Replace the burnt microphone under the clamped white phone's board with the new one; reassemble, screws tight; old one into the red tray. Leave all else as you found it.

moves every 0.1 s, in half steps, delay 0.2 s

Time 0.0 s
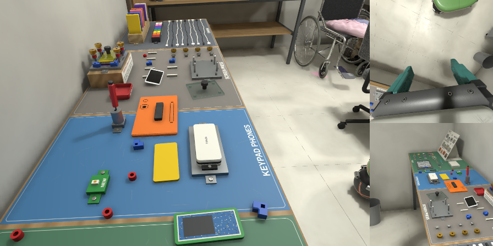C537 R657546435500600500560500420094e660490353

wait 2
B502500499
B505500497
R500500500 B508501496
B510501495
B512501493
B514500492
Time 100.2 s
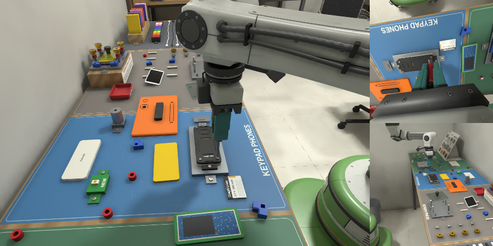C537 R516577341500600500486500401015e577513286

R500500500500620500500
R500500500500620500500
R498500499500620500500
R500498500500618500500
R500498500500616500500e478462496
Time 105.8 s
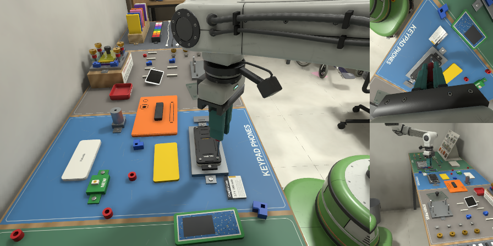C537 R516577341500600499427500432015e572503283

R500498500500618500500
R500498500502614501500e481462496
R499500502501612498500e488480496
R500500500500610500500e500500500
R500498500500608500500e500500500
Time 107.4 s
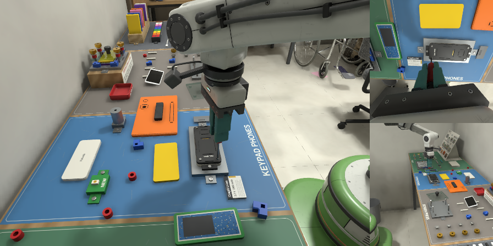C537 R515578341500600500473500596015e566493281

R500500500500378500500
R500502500499378502500
R500500500499378502500
R500500500500378500500
R500502500500378500500
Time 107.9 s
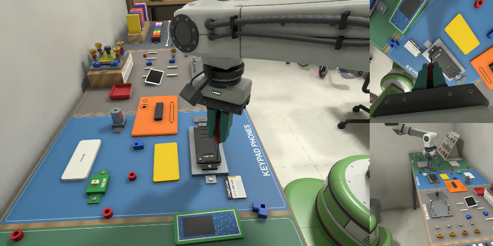C537 R516578341500600500405500530015e575508284

R500502500500380500500
R500500500502380501500e536574539
R500500500502378501500
R502500501500378500500
R502502501500378500500
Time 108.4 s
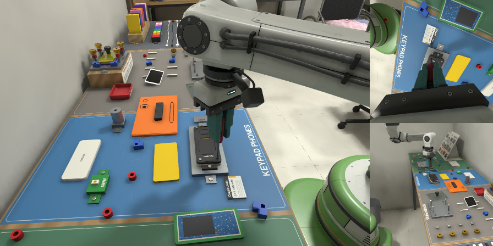C537 R516578341500600500430500429015e583527293

R500500500500378500500
R499500502500378500500
R499502502500378500500
R500500503500380500500e510558564
R500500500500380500500e506532536
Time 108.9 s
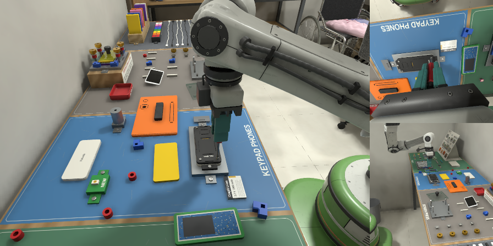C537 R516578341500600500532500405015e588545309

R500500500500378500500e502510511
R500500500500378500500e500500500
R499500502500380500500e498498499
R499500502500380500500e498498499
R499500502500386500500e500498497
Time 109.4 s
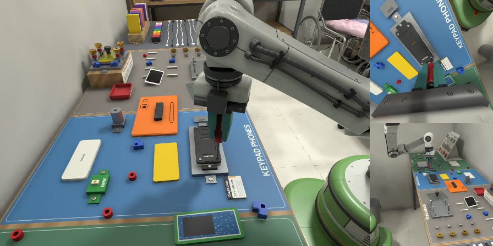C537 R516578341500600500599500485015e588549313

R500498500500426500500e499494492
R500494500e496488485
R500488500e494484481
R500486500500508500500e493478475
R500490500500546500500e491462459
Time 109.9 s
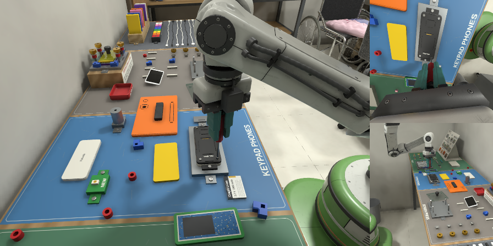C537 R516577341500600500592500539015e587546311

R500494500500580500500
R500498500500564500500
R500498500500528500500
hold
hold
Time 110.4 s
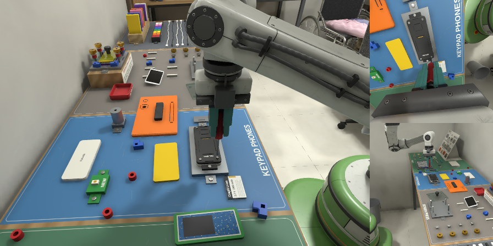C537 R515576341500600500600500498015e585538302

hold
R498500499500546500500
R497500500500592500500
R496500499500614500500e476430448
R493500500500614500500
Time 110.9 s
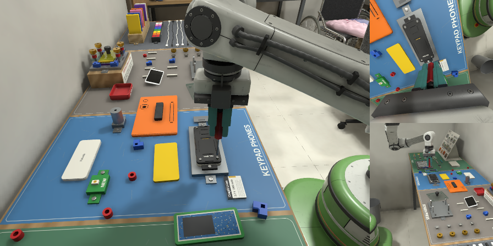C537 R515576341500600500594500466015e584533298

R491498499502614501500
R491498499502616501500
R490498500500616500500
R490498500500616500500
R488498499500616500500
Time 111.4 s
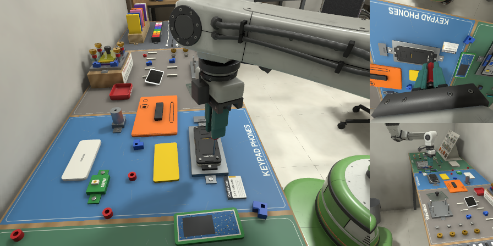C537 R513576341500600500518500402015e576516288

R488498499500616500500e461434479
R488500499500616500500e460436483
R488498499500616500500e464444488
R488498499500616500500
R487498501500616500500
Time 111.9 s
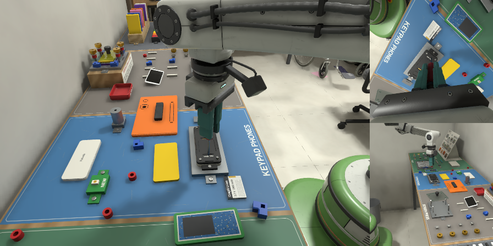C537 R510576341500600500424500435015e566500283

R488500499500616500500
R490498500500616500500e482482501
R492498501500616500500e491490499
R493498500500616500500e497502500
R493500500500616500500e494498501
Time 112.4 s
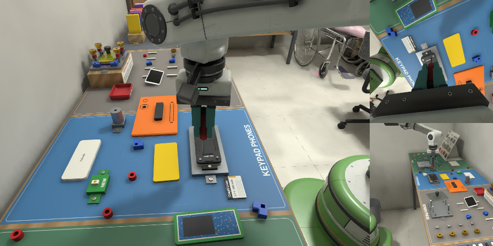C537 R507576341500600500406500534015e560493282

R494500501500616500500e498500499
R497498500500616500500e494494501
R497498500500608500500e497498500
R498498499500570500500
R500500500
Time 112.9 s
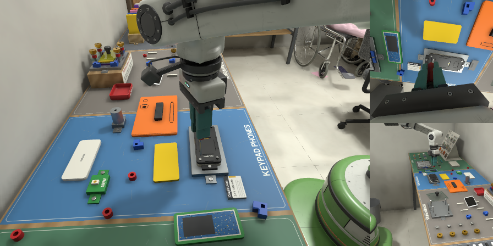C537 R506575341500600500480500598015e559492283

hold
hold
R500500500500500500500
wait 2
R499506502500506500500
R500512500500510500500
R502514501
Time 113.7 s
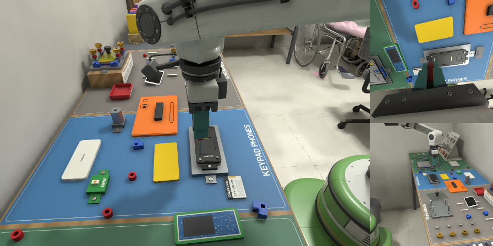C537 R506576341500600500493500600015e558492283

R502508501
R500506500
R500504500
R500504500
R500504500
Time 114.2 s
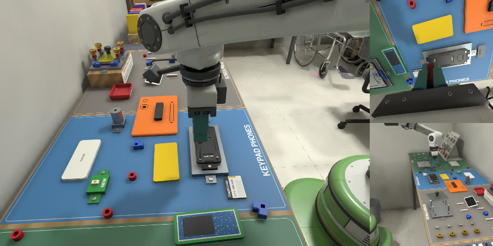C537 R505578341500600500497500600015e558493283

hold
hold
R500502500500452500500
R500502500500404500500
R500502500502380501500
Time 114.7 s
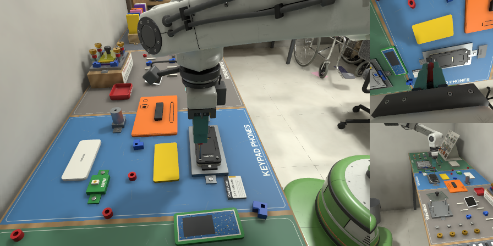C537 R506579341500600500485500599015e559495283

R500502500502376501500
R500502500502376501500
R500502500500378500500
R500502500500378500500
R500502500500376500500
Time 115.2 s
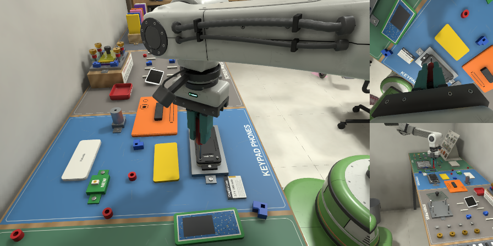C537 R506579341500600500406500533015e566508286

R500502500502376501500
R500502500502376501500
R500502500500376500500
R500502500500378500500
R500502500500378500500
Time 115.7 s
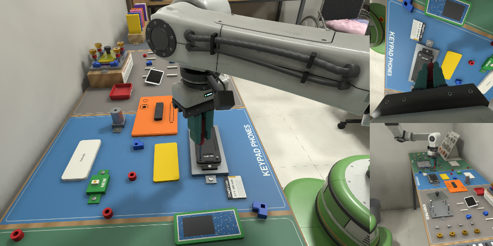C537 R506579341500600500428500430015e572524292

R500502500502376501500
R500502500500376500500
R500502500500378500500
R500502500500378500500
R500502500502378501500e512558561
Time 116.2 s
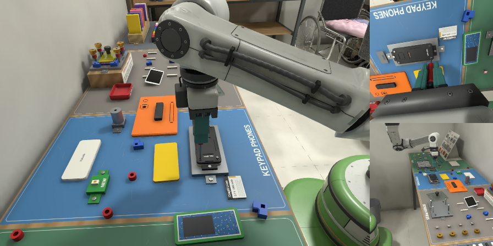C537 R506579341501600500529500404015e577541305

R500502500500376500500e508536540
R500502500500376500500e503514517
R500502500500378500500e502502504
R500500500500386500500e501500498
R500496500500426500500e498494493
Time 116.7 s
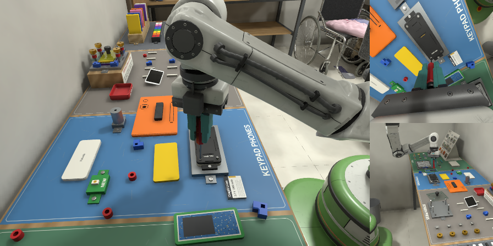C537 R506579341500600500598500483015e579549313

R500490500500478500500
R500490500499544502500e493466462
R500494500500592500500e491446441
R503498500500616500500
R502500501500620500500
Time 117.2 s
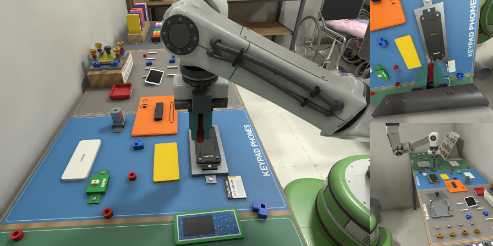C537 R506577341500600500598500482015e577543306

R500500500500620500500
R500500500501618498500e481432451
R500498500501618498500
R500498500500620500500
R498500499502620501500
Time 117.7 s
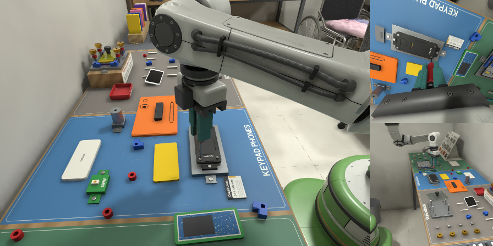C537 R506577341500600500531500405015e573526293

R501500498502620501500
R501500498500618500500
R500498500500620500500
R500498500500620500500e471440482
R500500500500620500500
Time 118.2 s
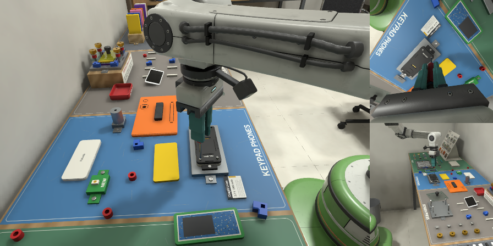C537 R506578341500600500430500428015e567511286

R500500500500620500500
R499498502500620500500
R499498502500618500500
R500500500500618500500
R500500500500618500500e484464495
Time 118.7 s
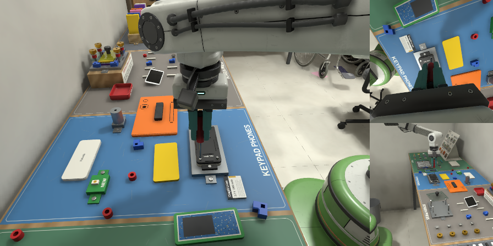C537 R506578341500600500404500528015e560497283

R500500500500616500500e490484500
R499498502501614498500e504504498
R502500501501610498500e503504500
R502504501500576500500
R500508500500534500500
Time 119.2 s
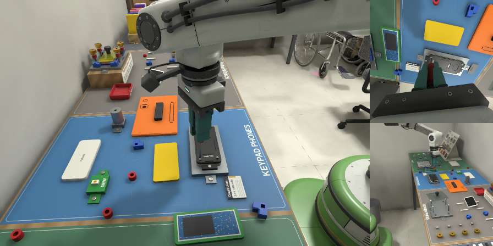C537 R506578341500600500475500597015e558493283

R500506500500508500500
R500504500
hold
hold
R500502500500450500500
R500502500500402500500
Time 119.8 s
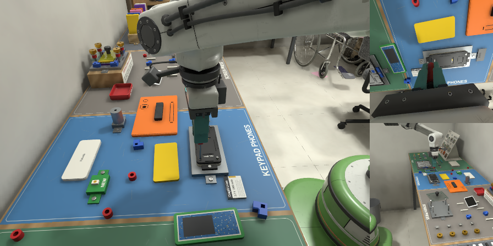C537 R506579341500600500490500599015e557492283

R500502500502380501500
R500502500502376501500
R500502500500376500500
R500502500500376500500
R500502500500376500500
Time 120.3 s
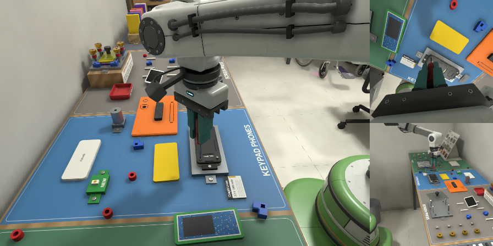C537 R506579341500600500417500555015e564504285

R500502500500376500500
R500502500500376500500
R500502500500376500500
R502502501502376501500
R502502501502376501500
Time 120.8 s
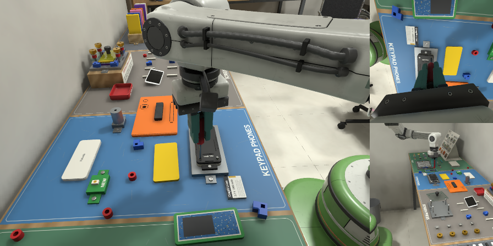C537 R506579341500600500413500451015e571520290

R500502500500376500500
R500502500500378500500
R500502500500378500500
R500502500500378500500
R500502500500376500500
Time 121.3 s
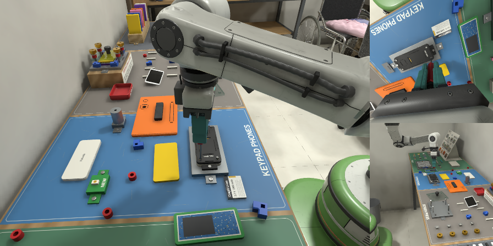C537 R506579341500600500504500400015e576537301

R500502500502376501500
R500502500502376501500e509542546
R500502500500378500500e503514517
R500502500500378500500e500500503
R500500500500386500500e500498500
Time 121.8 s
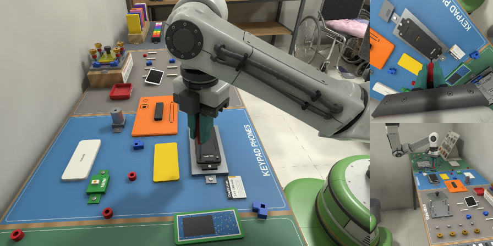C537 R506579341500600500591500459015e579549313

R500496500500426500500e498494493
R500490500500478500500
R500490500500544500500e493466462
R500494500500592500500e490446443
R500498500500616500500
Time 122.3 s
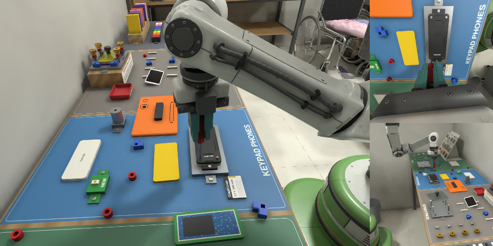C537 R506577341500600500598500518015e578546310

R502500501500620500500
R502500501500620500500
R501500498500618500500e484432451
R501498498500618500500
R500498500500620500500
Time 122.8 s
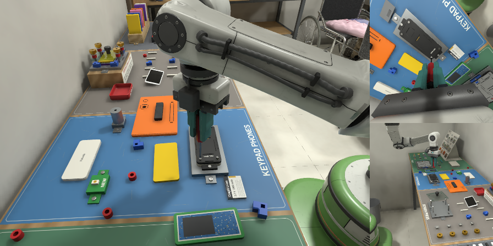C537 R506577341500600500565500424015e574529295

R500500500501620498500
R498500499501620498500
R498500499500620500500
R500498500502620501500
R500498500502618501500e477440481
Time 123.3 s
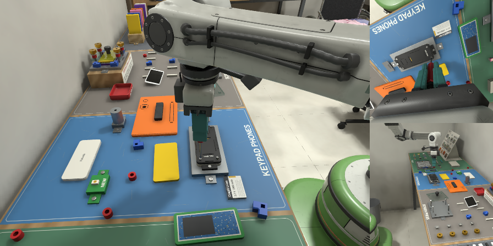C537 R506577341500600500464500407015e568513287

R500500500500618500500
R500500500500620500500
R500498500500620500500
R500498500500620500500
R500500500500620500500
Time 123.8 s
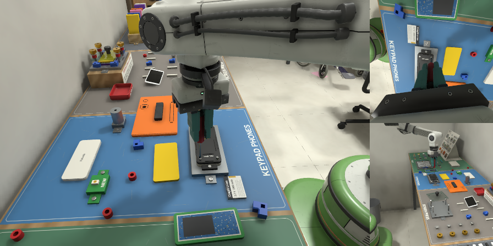C537 R506577341500600500401500488015e562499283

R500500500500618500500e482466497
R500500500500616500500e494486498
R500498503502614501500e503500500
R500500503500610500500e503504500
R500504500500576500500
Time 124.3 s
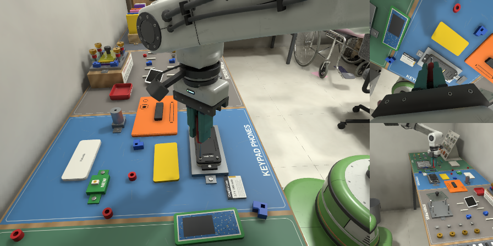C537 R505578341500600500441500581015e558492283

R500508500500534500500
R500506500
R500504500
hold
hold
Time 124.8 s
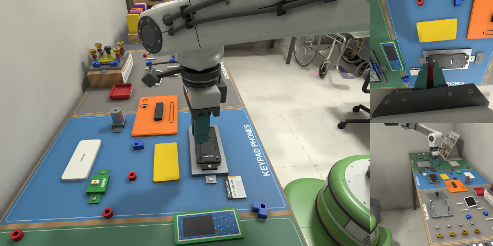C537 R506579341500600500482500598015e558493283

R500502500500450500500
R500502500500402500500
R500502500500380500500
R500502500500376500500
R500502500502376501500
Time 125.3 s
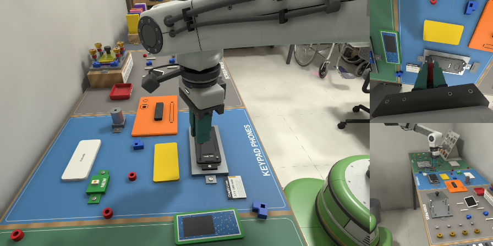C537 R506579341500600500442500582015e561499284

R500502500502376501500
R500502500500376500500
R500502500500376500500
R500502500502376501500
R500502500502376501500
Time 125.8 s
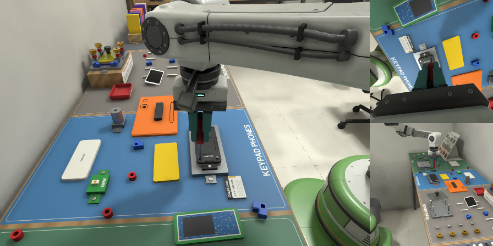C537 R506579341500600500401500486015e568514287

R500502500500376500500
R500502500500376500500
R500502500500376500500
R500502500502376501500
R500502500502376501500
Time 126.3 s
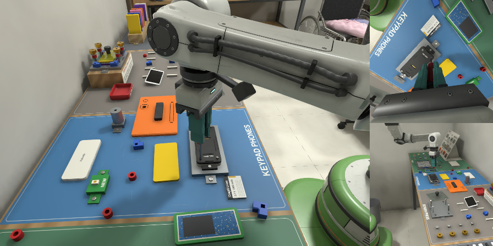C537 R506578341500600500468500405015e574530296

R500502500500376500500
R500502500500376500500e512562558
R500502500500376500500
R500502500502376501500e508538543
R500502500500376500500e504514518
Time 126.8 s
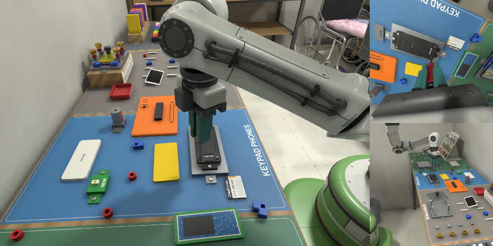C537 R506578341500600500570500428015e578547311

R500502500500376500500e500502503
R500500500500384500500e500500500
R500496500500426500500e498494493
R500490500500478500500
R500490500500544500500e493468462
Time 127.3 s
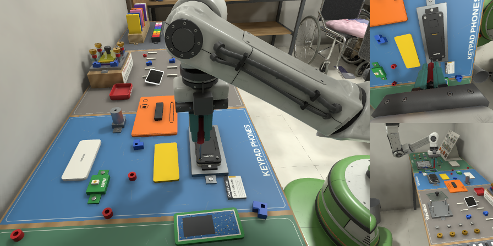C537 R506578341500600500597500525015e578548313

R500494500500592500500e493446442
R501498498500616500500
R502500501500618500500
R502500501500618500500
R500500500500620500500e482434450
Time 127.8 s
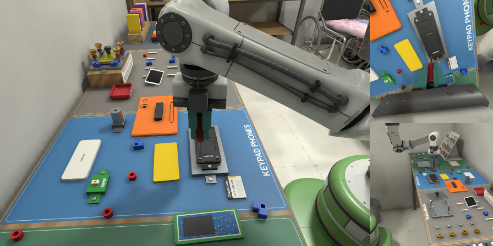C537 R506577341500600500594500466015e576536300

R500498500502620501500
R500498500501620498500
R501498498500620500500
R501500498500620500500
R500500500500618500500e476438475
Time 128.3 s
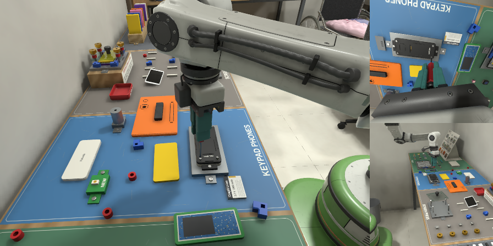C537 R506577341500600500514500401015e571519290

R497500500500618500500
R498500499500620500500
R500500500500620500500
R500498500500620500500
R500498500500620500500
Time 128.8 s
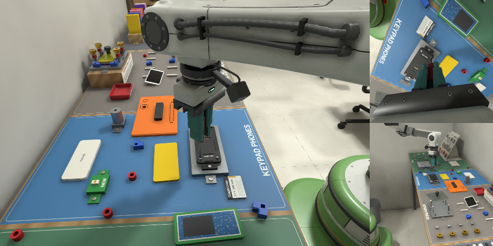C537 R506577341500600500419500441015e564504284

R500498500500620500500
R500500500500620500500
R499500502501618498500
R500500500501614498500e491484499
R500498500502614501500e504504501
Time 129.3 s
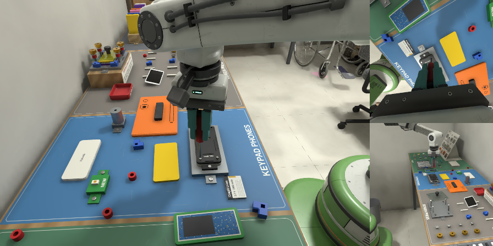C537 R506577341500600500410500544015e558492283

R502500501502610501500e507508500
R502504501500578500500
R500508500
R500506500
R500504500500500500500
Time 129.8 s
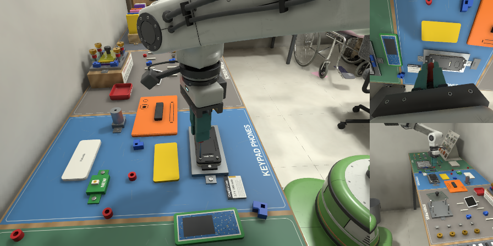C537 R506578341500600500474500597015e558492283

hold
hold
R500502500500450500500
R500502500500402500500
R500502500500380500500
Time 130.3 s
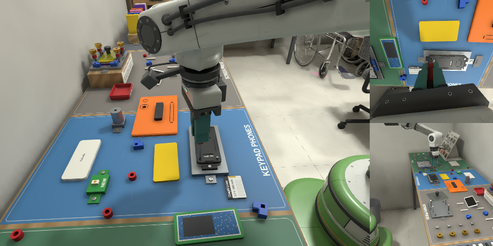C537 R505578341500600500472500596015e558494283

R500502500500378500500
R500502500500376500500
R500502500500376500500
R500502500502376501500
R500502500499376502500
